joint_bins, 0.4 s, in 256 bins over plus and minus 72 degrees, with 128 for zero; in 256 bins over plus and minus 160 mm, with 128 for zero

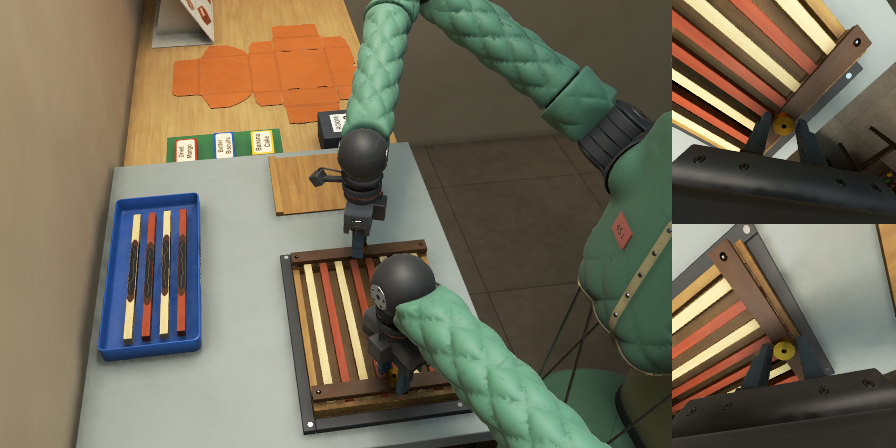R joints 126 40 -117 119 -68 75 90, 645 -120 61, 0 0 -100, -34 -94 0, 35. L joints 108 50 -97 119 -77 90 -87, 654 185 60, 0 0 -100, -42 91 0, 35. Torso joints 448. Camera 865 814 966, -14 -73 -67, -98 18 0

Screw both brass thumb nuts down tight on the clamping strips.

121 130 137 128 124 134 44 81 133 127 123 128 130 125 214 81 128
